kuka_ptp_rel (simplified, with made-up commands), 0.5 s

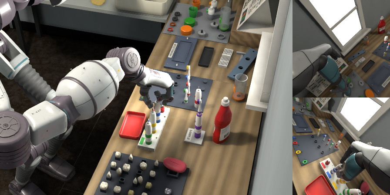R joints 118 33 -92 122 53 -62 50, 623 92 105, 0 -1 -100, 69 72 0, 16, tips 21 32 153, 23 84 155, 9 54 91. L joints 20 66 56 113 77 -97 3, 513 652 318, 0 0 -100, -100 0 0, 119, tips 21 13 152, 30 -130 154, 6 -130 154. Torso joints 290. Camera 1278 -934 1269, -41 60 -68, 83 55 -2

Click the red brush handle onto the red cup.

R: PTP_REL {A1 5.58, A2 -2.25, A3 3.01, A4 -1.82, A5 8.37, A6 -2.22, A7 -1.73}
R: GRIP(15.6)
R: SET_middle({middle_x 0.3, middle_y -0.1, middle_z 1.5})
L: PTP_REL {A1 0.04, A2 0.11, A3 -0.05, A4 -0.17, A5 0.06, A6 0.05, A7 -0.04}
SET_torso({t1 -1.1})
